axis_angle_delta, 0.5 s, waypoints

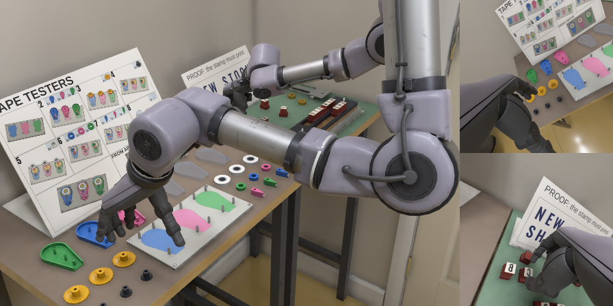R 432 -323 45, 3 -1 -100, 81 -59 3, 13, tips 15 27 124, 22 66 126, 5 43 74, -11 40 66, -27 38 59. L 338 334 167, -19 1 -98, -96 21 19, 96, tips 15 12 123, 26 -105 124, 5 -106 125, -16 -106 122, -40 -102 103. Base. Camera -23 907 708, 31 -80 -51, -94 -35 -2

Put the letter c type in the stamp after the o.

right position: -0.1 0.0 -1.5; rotation: 0.01 0.12 0.99 0.5; gripper: 0.3; thumb: 0.0 0.6 0.0; index: 0.0 -1.0 -0.1; middle: 0.0 0.0 0.0; ring: 0.0 0.0 0.0; little: 0.0 0.0 0.0
base: 0.0 0.0 0.0
